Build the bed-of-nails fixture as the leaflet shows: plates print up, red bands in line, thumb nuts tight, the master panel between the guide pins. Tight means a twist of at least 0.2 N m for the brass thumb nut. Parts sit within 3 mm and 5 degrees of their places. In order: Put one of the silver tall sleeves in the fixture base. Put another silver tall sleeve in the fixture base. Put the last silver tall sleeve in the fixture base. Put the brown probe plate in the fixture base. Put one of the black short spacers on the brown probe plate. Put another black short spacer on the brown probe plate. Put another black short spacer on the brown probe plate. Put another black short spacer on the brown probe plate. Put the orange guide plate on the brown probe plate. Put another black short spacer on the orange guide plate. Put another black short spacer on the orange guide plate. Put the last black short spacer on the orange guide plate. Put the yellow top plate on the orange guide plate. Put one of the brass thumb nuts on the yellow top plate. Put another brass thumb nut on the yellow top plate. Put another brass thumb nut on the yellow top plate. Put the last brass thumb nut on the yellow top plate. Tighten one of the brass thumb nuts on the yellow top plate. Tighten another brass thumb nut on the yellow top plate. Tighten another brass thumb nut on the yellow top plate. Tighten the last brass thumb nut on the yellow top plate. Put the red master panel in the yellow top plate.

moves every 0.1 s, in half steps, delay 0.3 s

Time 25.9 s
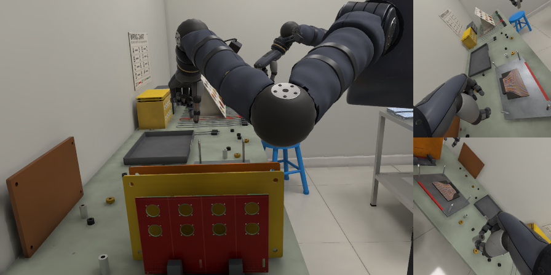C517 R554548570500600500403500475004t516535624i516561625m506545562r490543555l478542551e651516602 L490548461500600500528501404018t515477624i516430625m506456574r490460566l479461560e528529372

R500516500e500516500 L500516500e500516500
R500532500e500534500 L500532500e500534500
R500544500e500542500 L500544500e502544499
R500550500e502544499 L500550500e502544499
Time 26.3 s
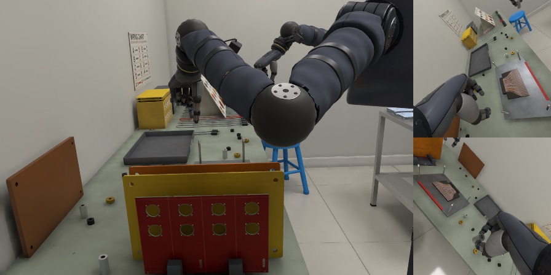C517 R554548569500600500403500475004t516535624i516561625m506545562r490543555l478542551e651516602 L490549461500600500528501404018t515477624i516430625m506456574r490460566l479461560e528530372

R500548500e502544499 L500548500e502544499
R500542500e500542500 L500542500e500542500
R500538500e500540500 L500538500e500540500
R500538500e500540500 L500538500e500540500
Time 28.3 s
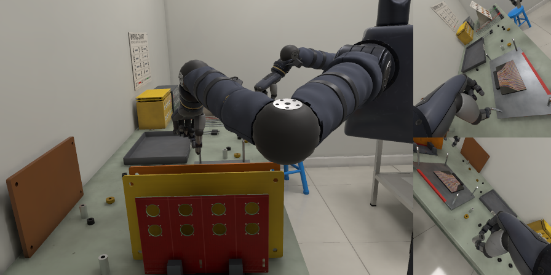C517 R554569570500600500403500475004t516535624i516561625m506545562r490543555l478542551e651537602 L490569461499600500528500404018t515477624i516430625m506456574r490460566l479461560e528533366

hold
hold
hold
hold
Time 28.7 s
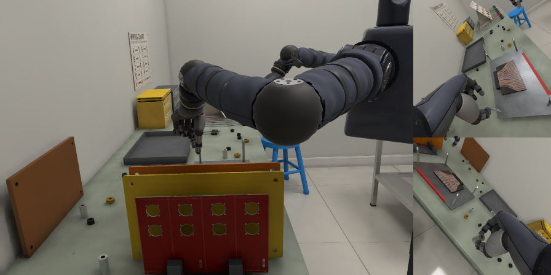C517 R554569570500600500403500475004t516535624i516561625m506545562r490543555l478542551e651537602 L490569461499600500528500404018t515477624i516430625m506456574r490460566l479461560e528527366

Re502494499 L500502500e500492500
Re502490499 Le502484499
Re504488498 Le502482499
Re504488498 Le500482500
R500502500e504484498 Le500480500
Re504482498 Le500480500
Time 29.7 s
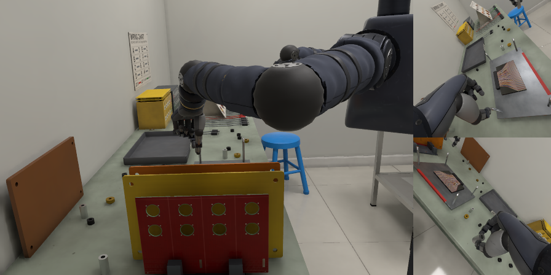C517 R554569570500600500403500475004t516535624i516561625m506545562r490543555l478542551e652532602 L490569461500600500528501404018t515477624i516430625m506456574r490460566l479461560e528521366

Re503474497 Le503484501
Re503474497 Le503484501
Re503474497 Le503486503
Re503474497 Le503486503
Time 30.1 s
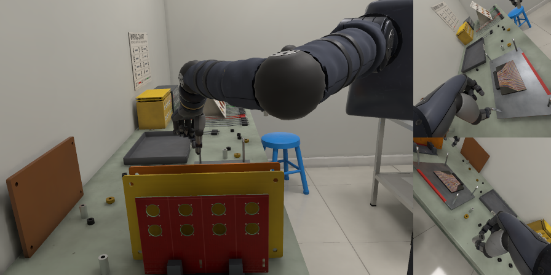C517 R554569570500600500403500475004t516535624i516561625m506545562r490543555l478542551e653527601 L490569461500600500528501404018t515477624i516430625m506456574r490460566l479461560e529517366

Re502476495 Le503486503
Re502474495 Le504486505
Re500472496 Le504486505
Re500474496 Le504486505
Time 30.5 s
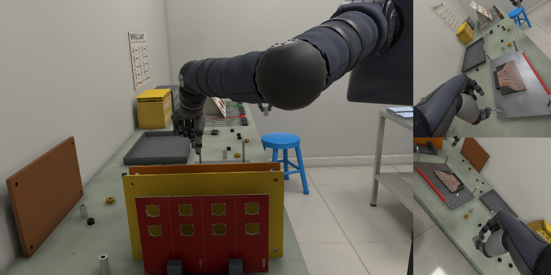C517 R554569570500600500403500475003t517535624i516561625m506545562r490543555l478542551e654521600 L490569461500600500528500404018t515477624i516430625m506456574r490460566l479461560e529514366

Re500474496 Le506486504
Re500474496 Le507486506
Re499474494 Le507486506
Re499474494 Le507484506
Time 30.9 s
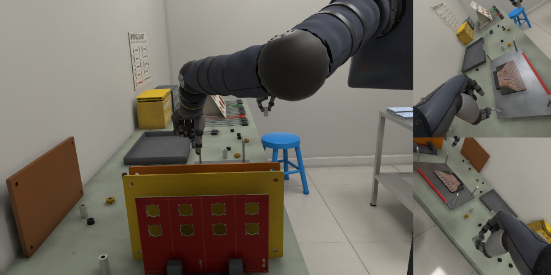C517 R554569570500600500403500475003t517535624i516561625m506545562r490543555l478542551e654516599 L490569461500600500528500404018t515477624i516430625m506456574r490460566l479461560e530511367

Re498474495 Le507484506
Re498476495 L501498502e507486506
R500498500e498480496 Le505488506
Re498484496 Le504490505
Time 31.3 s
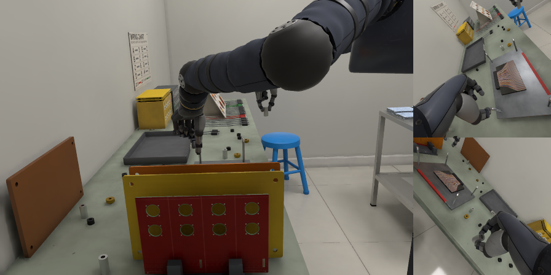C517 R554569570500600500403500475003t517535624i516561625m506545562r490543555l478542551e654510598 L490570461500600500528500404018t515477624i516430625m506456574r490460566l479461560e532508369

Re498486496 Le503490503
R500498500e499488498 Le503492503
Rt500511496e499492498 L500498500e503494501
R500498500 Le503496501
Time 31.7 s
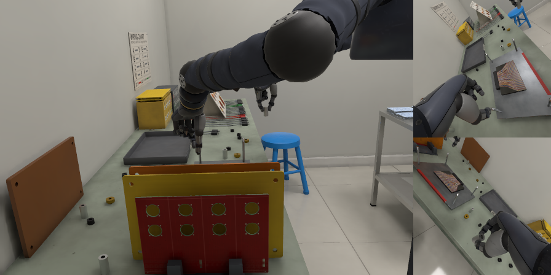C517 R554569570500600500403500475003t517535624i516561625m506545562r490543555l478542551e653505597 L490569461499600500528500404018t515477624i516430625m506456574r490460566l479461560e533505370

hold
hold
hold
hold
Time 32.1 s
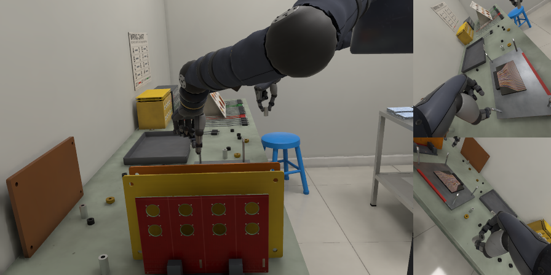C517 R554569570500600500403500475004t516535624i516561625m506545562r490543555l478542551e653503596 L490569461500600500528500404018t515477624i516430625m506456574r490460566l479461560e533504371

B500500497
B500500486
B500500473
B500500469
R503500503 L502498504 B500500478
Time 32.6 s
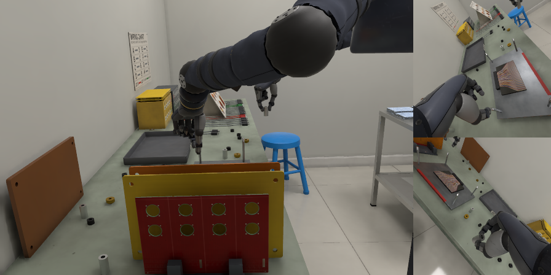C517 R555569570500600500403500476004t516534624i516561625m506545562r490543555l478542551e653503596 L490569462499600500528500404018t515477624i516430625m506456574r490460566l479461560e533504371

R500500500 L500498500
R498498496
hold
hold
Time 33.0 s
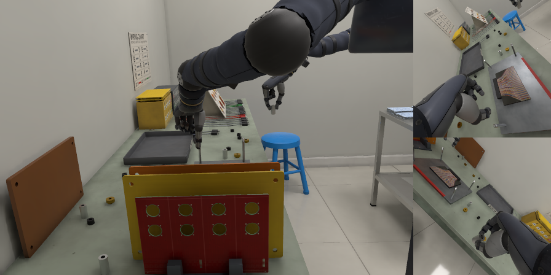C517 R563569575500600500401500483004t516534624i516561625m506545562r490543555l478542551e663503594 L490569473499600500520500402018t515477624i516430625m506456574r490460566l479461560e526504378

hold
hold
R491488495 L490490498500498500500
R477476484 L474484490500492500500
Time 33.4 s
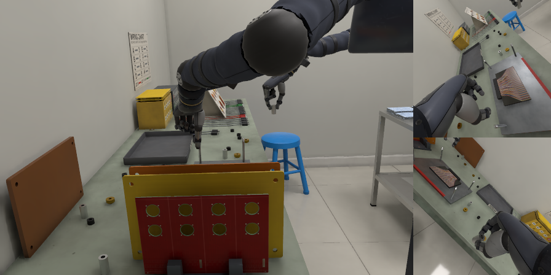C517 R563569575500600500401500483004t516534624i516561625m506545562r490543555l478542551e663503594 L490569472500600500520501402018t515477624i516430625m506456574r490460566l479461560e526504378

R451472469 L445486481504474500500
R427474454 L421494474507458501500
R416478445 L413500471507448501500
R414480444 L417504471507444501500
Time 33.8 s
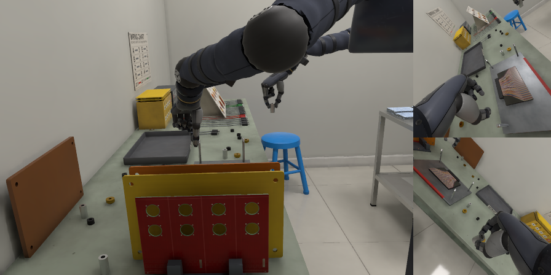C517 R561567574500600500401500483004t516534624i516561625m506545562r490543555l478542551e661503594 L487567471499600500523500403018t515477624i516430625m506456574r490460566l479461560e526502378

R414480444 L422504473509444500500
R412482445 L428504475509444500500
R414482444e405504473 L430504476509442500500
R414482444 L430504476509442500500
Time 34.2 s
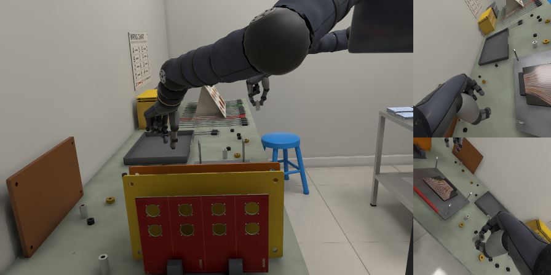C517 R543562563500600500401500483004t516534624i516561625m506545562r490543555l478542551e643509592 L469567466498600505556506418018t515477624i516430625m506456574r490460566l479461560e527504378

R412482445 L430504476510444498500
R414482444 L431504478510444498500
R414482444 L431506478509442496500
R415482446 L430506476511442495500
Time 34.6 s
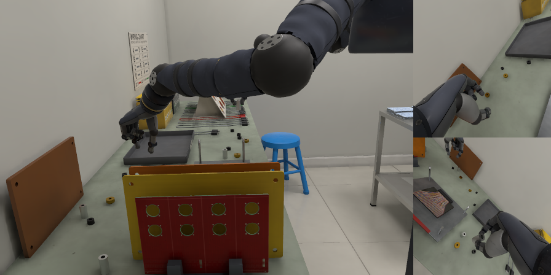C517 R524558550500600500401500483004t516534624i516561625m506545562r490543555l478542551e622510585 L453568460495599511586510450018t515477624i516430625m506456574r490460566l479461560e529514383

R415482446 L426504476511444495500
R420484448501498502500 L421504476510444493500
R439488462e446476452 L416504474510446493500
R461490476 L416504474510450493500
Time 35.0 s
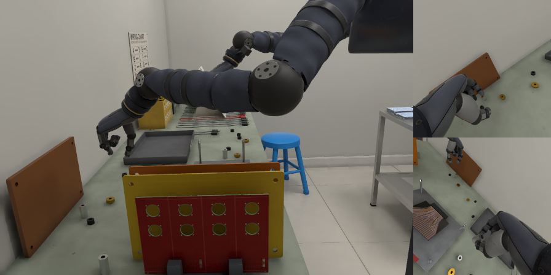C517 R504554538501600500401501483004t516534624i516561625m506545562r490543555l478542551e602509574 L438569455493598517599509491018t515477624i516430625m506456574r490460566l479461560e529523394

R483494490 L435502481506464495500
L460500489504478498500
L482498495
R502500499 L496498500500496500500
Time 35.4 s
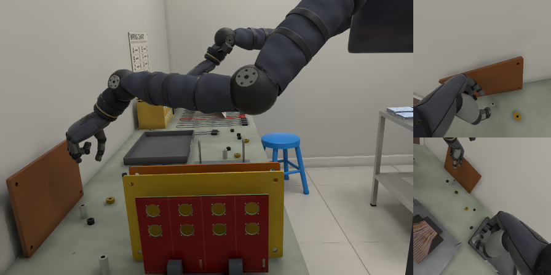C517 R490551529501600500402501482004t516534624i516561625m506545562r490543555l478542551e589504563 L419570449491597523595502531018t515477624i516430625m506456574r490460566l479461560e520525411

hold
hold
hold
hold
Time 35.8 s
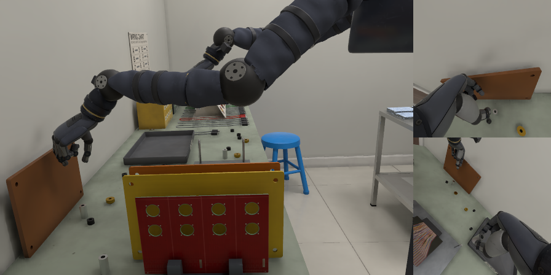C517 R490551529500600500402500482004t516534624i516561625m506545562r490543555l478542551e589504562 L414570448490597524591500541018t515477624i516430625m506456574r490460566l479461560e517523416

R503498501
R503498501 L500498500
hold
Rt500511497
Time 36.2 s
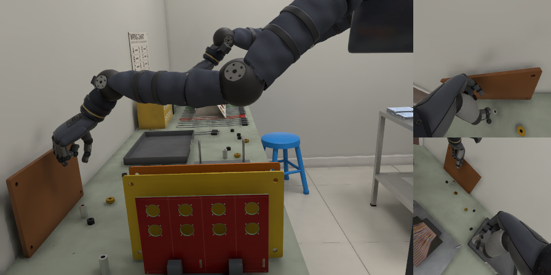C517 R490551529500600500402500482004t516534624i516561625m506545562r490543555l478542551e589504562 L414570448490597523591500541018t515477624i516430625m506456574r490460566l479461560e517523416

hold
hold
R501504502 L500502500
R501516502e500516500 L500514500e500516500
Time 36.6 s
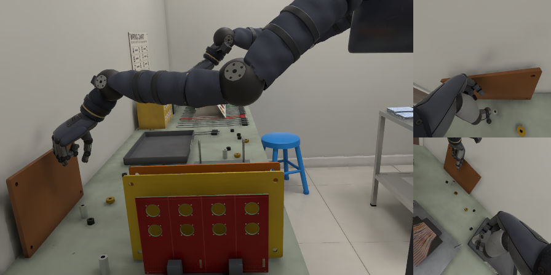C517 R490551529500600500402500482004t516534624i516561625m506545562r490543555l478542551e589504562 L414570448490597523591500541018t515477624i516430625m506456574r490460566l479461560e517523417

R500532500e500532500 L501532502e499534498
R500544500e500544500 L501546502e502544499
R498550501e501546497 L498552501e501544502
R500548500e501544497 L500548500e501544502
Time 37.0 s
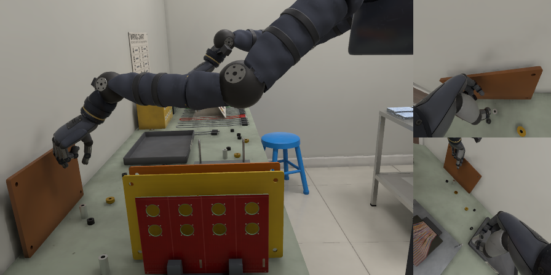C517 R490554529500600500402500482004t516534624i516561625m506545562r490543555l478542551e589505562 L414573448489597523591500541018t515477624i516430625m506456574r490460566l479461560e517524417

R502544499e500542500 L502542499e502542499
R502540499e500540500 L502540499e502542499
R500538500e500540500 L500538500e500540500
R500530500e498536501 L500530500e498540496
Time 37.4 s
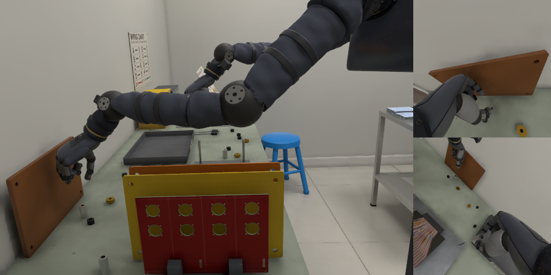C517 R490565529500600500402500482004t516534624i516561625m506545562r490543555l478542551e589515562 L413584448490597523591500541018t515477624i516430625m506456574r490460566l479461560e517533417

R500516500e499524503 L500516500e500528496
hold
hold
hold
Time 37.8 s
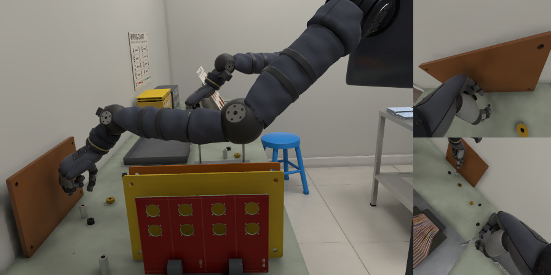C517 R490573529500600500402500482004t516534624i516561625m506545562r490543555l478542551e589524562 L413591448490597523591500541018t515477624i516430625m506456574r490460566l479461560e517542417

hold
R499496498 L498530501
R499494498 L498558501
R499508498499502498500 L500556500
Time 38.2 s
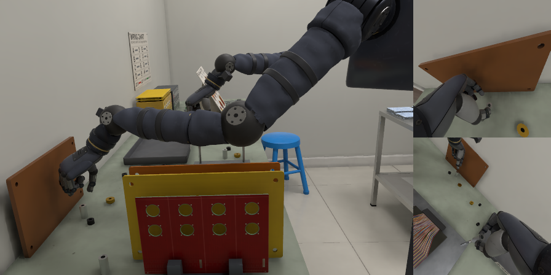C517 R490572529500600500402500482004t516534624i516561625m506545562r490543555l478542551e589525563 L414591448489597523591500541018t515477624i516430625m506456574r490460566l479461560e516544416

R501524497 L500540500501500502500t500496500i499502500
R502518499 L500526500t500495500i499503500
R500506500 L502516499
R500500500 Lt500496500i500504500
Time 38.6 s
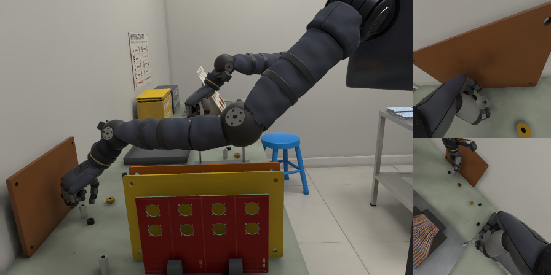C517 R490573529501600500401501483004t516534624i516561625m506545562r490543555l478542551e588525562 L413601448490597524591500541018t515477624i516430625m506456574r490460566l479461560e517545420

Lt500496500i500504500
L500500500i500504500
Lt499497500i500504500
L500500500t500496500i501504500
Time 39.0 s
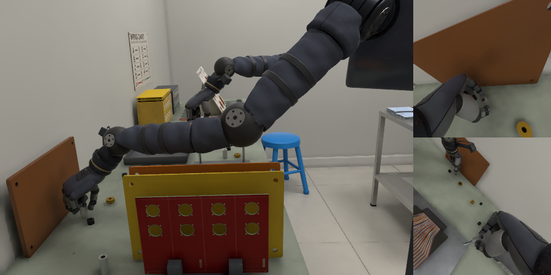C517 R490575529501600500401501483004t516534624i516561625m506545562r490543555l478542551e588526561 L413604448489597524591500541011t515471624i515433625m506456574r490460566l479461560e517545421

L500494500i501504500
L500470500t500499499i500502499
L502448499t501494498i501507498m500500498r500500498l500500499
L509448496500502500500t501489496i501511496m500500497r500500497l500500497
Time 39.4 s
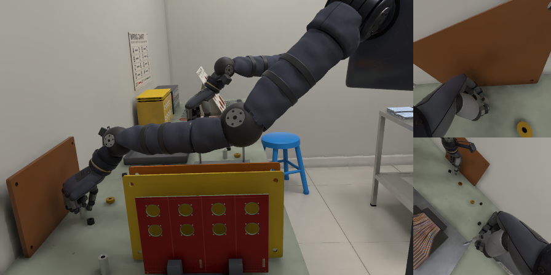C517 R490575529501600500401501483004t516534624i516561625m506545562r490543555l478542551e588526561 L413604448489597524591500541006t515468625i516437626m506456574r490460566l479461560e517545421

L518458492498506501500t501488496i501511496m500500497l501500497
L542458481496520500500m500500497r500500497
L567450472492534501500i502510497m500500497r500500497l501499498
L580448469490546502500t501489497m500500497l501500498e546478381
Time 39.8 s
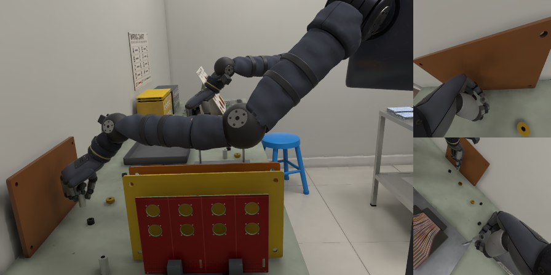C517 R490575529501600500401501483004t516534624i516561625m506545562r490543555l478542551e588526561 L414595448489597524592501540004t515467624i516439625m506456572r490460564l478461558e518545417

L586448468490552502500m500500497r500500497l500500498
L587454474491556500500i501511497m500500497l500500498
L587460483491558500500
L586466492493558499500m500500497r500499497l500499498
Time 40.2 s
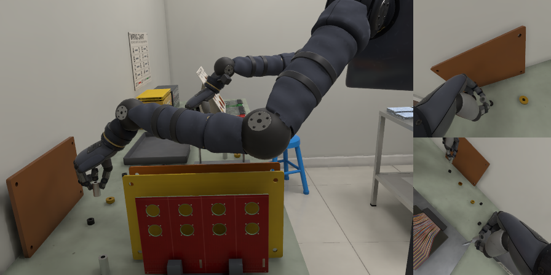C517 R490575529501600500401501483004t516534624i516561625m506545562r490543555l478542551e588526561 L429584441493598519599504514004t516466624i516439625m506456569r490460561l479460555e525544398

L587474498492558497500
L585480504494558496500
L583484509496558495500t500489497m500499498r500499499l500499498
L583486513496558495500
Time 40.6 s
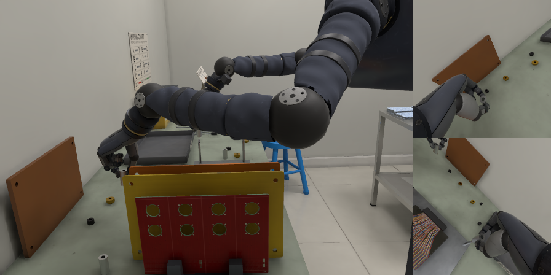C517 R490575529501600500401501483004t516534624i516561625m506545562r490543555l478542551e588526561 L449576438500599513596504471004t516466624i515439625m506456565r490460558l478459553e534532376

L582490518496558495500
L581494521498558495500r499499499
L580496523499558494500
L582498527500558491500
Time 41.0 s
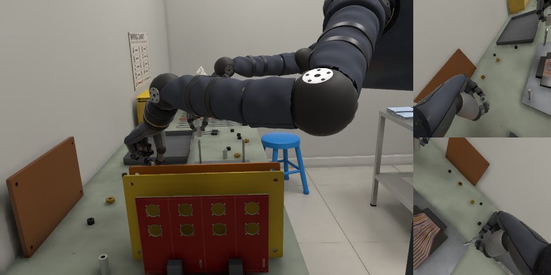C517 R490575529501600500401501483004t516534624i516561625m506545562r490543555l478542551e588526561 L467573440507600507574500433004t516466624i515439625m506455563r490459557l478458551e541524368

L583498529500558491500
L586500530502558490500
L591500532502558490500
L593500533504556489500
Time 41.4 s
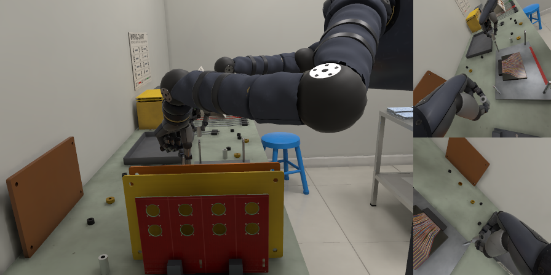C517 R490575529501600500401501483004t516534624i516561625m506545562r490543555l478542551e588526561 L486572445513599501538496408004t516466624i515439625m506455563r490458556l478458551e543523366

L596502534503552488500
L596504534504548489500
L588506531504542489500
L564512522503526492500
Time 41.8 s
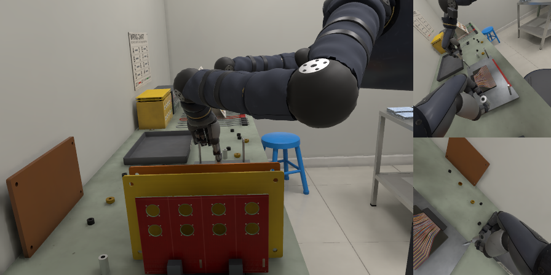C517 R490575529501600500401501483004t516534624i516561625m506545562r490543555l478542551e588526561 L507572452520598496495496400004t516466624i515439625m506455563r490458556l478458551e540521366

L537514514503512497500e495502504
L517510508e498500501
hold
L500500500
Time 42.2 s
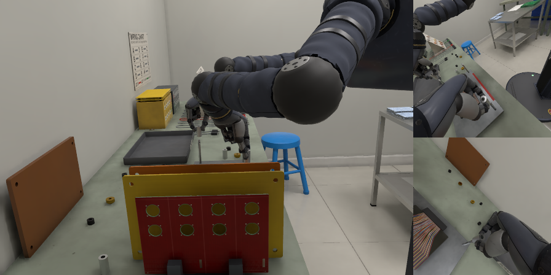C517 R490575529501600500401501483004t516534624i516561625m506545562r490543555l478542551e588526561 L523574457524597491470499405004t516466624i515439625m506455563r490458556l478458551e536520369

hold
R501500502
R501506502501500502500 L500506500501500497500
R501512502 L497512499
R500516500 L497514499
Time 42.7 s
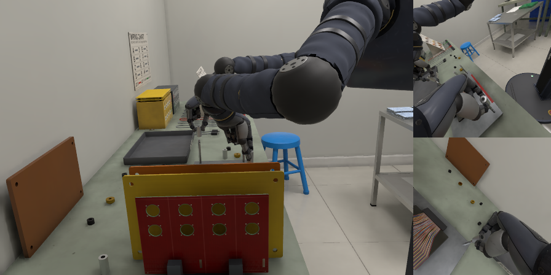C517 R490575529501600500401501483004t516534624i516561625m506545562r490543555l478542551e588526561 L525575458524597492469500405004t516466624i515439625m506455563r490458556l478458551e535520369

R500516500e501496502 L498514501
R500514500e498490505 L501514502
R501512502e500492504 L500514500
L500508500
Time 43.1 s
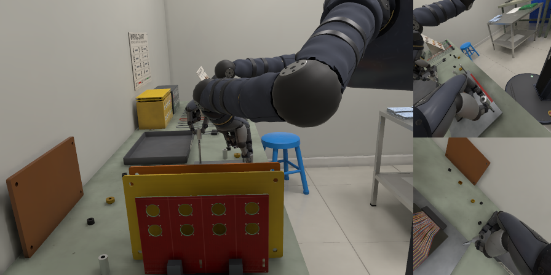C517 R490578529500600500401500483004t516534624i516561625m506545562r490543555l478542551e589527561 L524578458525596492469501405004t516466624i515439625m506455563r490458556l478458551e535521369

hold
hold
hold
hold
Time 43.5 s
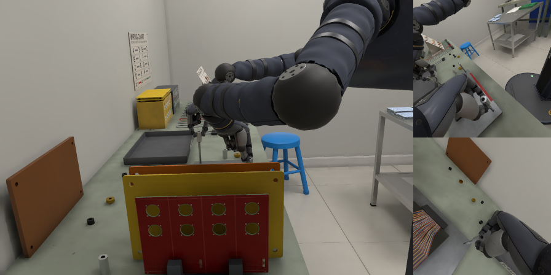C517 R490580529500600500401500483004t516534624i516561625m506545562r490543555l478542551e589526562 L524580458525596492469501405004t516466624i515439625m506455563r490458556l478458551e536523370

R500524500e500504496 L500524500
R500550500e497504493 L500550500
R502560499e497510488 L500560500
R500558500e499518483 L500558500
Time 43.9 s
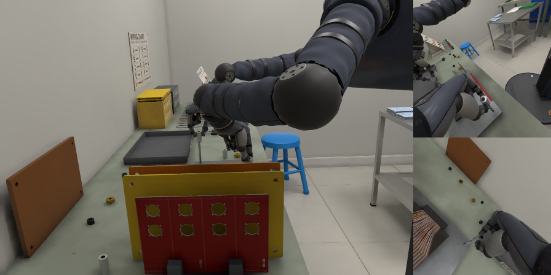C517 R490580529500600500401500483004t516534624i516561625m506545562r490543555l478542551e589526562 L524581458525596492469501405004t516466624i515439625m506455563r490458556l478458551e536523370

R502558499e501522478 L503556501
R502554499t501509497i501491497e501522478 L503554501t500492497i502509497r500499500
R501538497t500503499i500497499e499514483 L500536500t500497499i501503499
R501520497t500499500i500501500 L500516500t500501500i500499500r500501500
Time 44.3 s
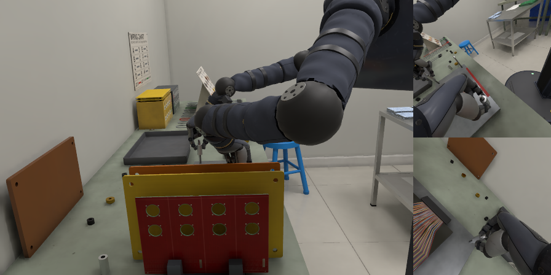C517 R490593529500600500401500483004t515534624i516561625m506545562r490543555l478542551e588528559 L524594458526596492469501405004t515466624i515439625m506455563r490458556l478458551e538529372

R501506497t500498500i500502500 L500504500t500502500i499498500r500501500
Rt500497500i500503500 Lt500503500i499497500
Rt500496500i500504500 Lt501504500i500496500
R501494497t500494500i500504500m500500502r500498504l501498503 L502496499t500505500i500496500m500502503r500500503l500501503
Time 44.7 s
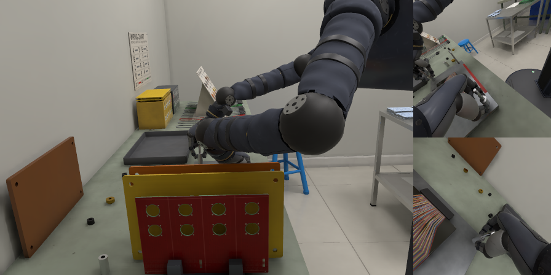C517 R490600529500600500401500483006t515533624i515563625m506545562r490543555l478542551e588531555 L524600458525596492469501405006t515467624i516438625m506455563r490458556l478458551e539534374

R501462497i500502500m500498509l500499503 L502474499m500501503r500501503
R499424498i500501500m500499508r500498507l501498506 L500450500m500501509r500501507l501502506
R499404498m500499511r500500504l500499503e497454537 L499440498m500500506l501501503
R503410501t500497500i500503500r500500502l501498503e497450537 L501438497m500500503
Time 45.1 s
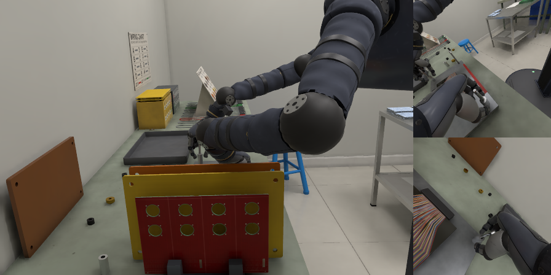C517 R490599529500600500401500483013t515528624i515567625m506545563r490542558l478541552e588531556 L524599458525596492469501405013t515472624i515433625m506456565r490459558l478459552e539534374

R508432508m500500503r500500502l501499503 L502438499m500500502r500500502l500500502
R515454515 L500442500t500503500i500497500m500500502r500500502
R538462536r500500502 L491454495500500500500r500500502
R559468555r500500502l500500501 L482464484499498503500m500500502l500500502
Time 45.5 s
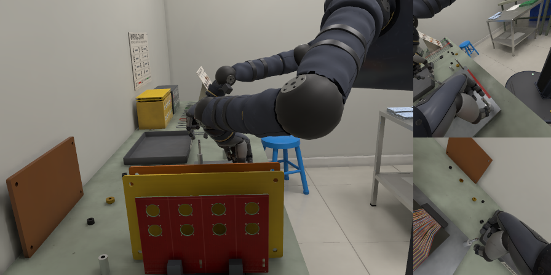C517 R490580529499600500401500483016t515525624i516569625m506543575r490541562l478539557e588523563 L524586458525597492469501405014t515473624i515432625m507457571r490460563l479460556e537527371

R569506561 L460466465500496504500r500500501
R567548558 L440464448499494507500
R557576549r500499501e558530531 L428466438498492510500l501500501
R544584540e545528517 L422468434499490512500
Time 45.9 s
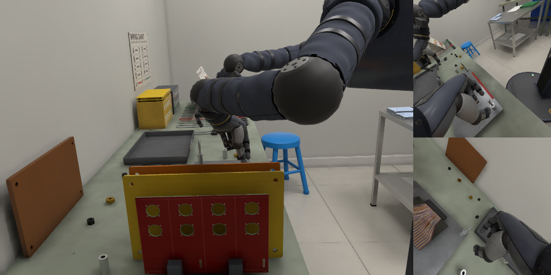C517 R500573538499600500401499483018t515524624i516570625m506543574r490541565l479539559e595520574 L521576455524597493470500405018t515476624i515429625m507457573r490460566l478461559e536520368

R527570525 L422470432499490513500
R515548513 L422470434498490514500
R506522504 L422470434498488514500
L422470434498488516500
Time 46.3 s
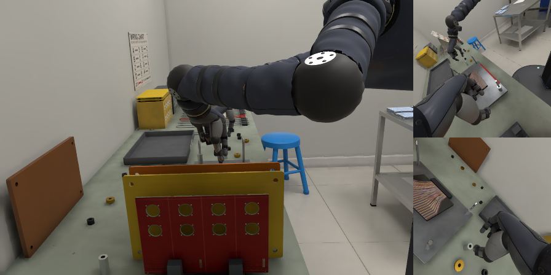C517 R511589548500600500401500483018t515524624i516570625m506543574r490540566l479539559e608526581 L505569442516599494477498403018t515476624i515429625m507457574r490460566l479461560e541519365

R500502500 L422470434500488515500
L422470434500488515500
R500500500 L425470435500488515500e489488500
L423470436501488517500e487482499
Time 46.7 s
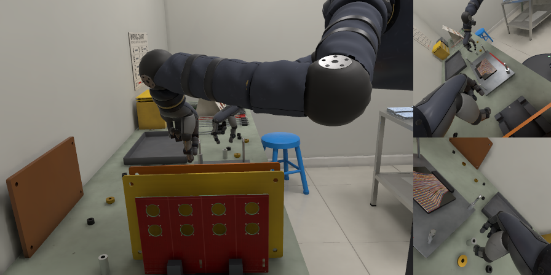C517 R512593549500600500401500483018t515524624i516570625m506543574r490540566l479539559e610529581 L487562427505600495486496401018t515476624i515429625m507457574r490460566l479461560e543520364

L422472434501488517500
L422472434500488515500
L422472434500488515500
L423480436502488514500
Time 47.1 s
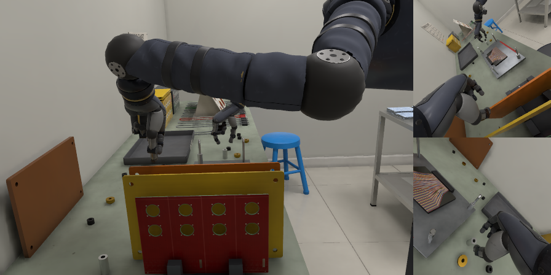C517 R512594549500600500401500483018t515524624i516570625m506543574r490540566l479539559e610529580 L469555413494600497496497400018t515476624i515429625m507457574r490460566l479461560e541518364

L431506443501490513500
L441538452500490511500e478482510
L464572468502492510500e492500506
L483596486501494508500
